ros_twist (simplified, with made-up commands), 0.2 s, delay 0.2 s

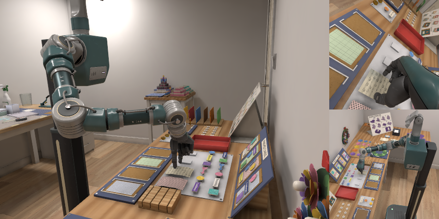R 517 -126 36, -2 -16 -99, 5 99 -16, 30, tips 15 16 125, 15 78 125, 6 44 74, -10 40 66, -21 39 59. Base. Camera 740 -920 420, -31 93 -21, 95 31 -4

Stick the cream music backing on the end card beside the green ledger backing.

twist: {linear: {x: -0.001, y: -0.002, z: 0.001}, angular: {x: 0.00, y: 0.00, z: 0.00}}
gripper: {position: 0.030}
thumb: {thumb_x: 0.000, thumb_y: 0.000, thumb_z: 0.000}
index: {index_x: 0.000, index_y: 0.000, index_z: 0.000}
middle: {middle_x: 0.000, middle_y: 0.000, middle_z: 0.000}
ring: {ring_x: 0.000, ring_y: 0.000, ring_z: 0.000}
little: {little_x: 0.000, little_y: 0.000, little_z: 0.000}
cmd_vel: {linear: {x: 0.000, y: 0.000}, angular: {z: 0.00}}
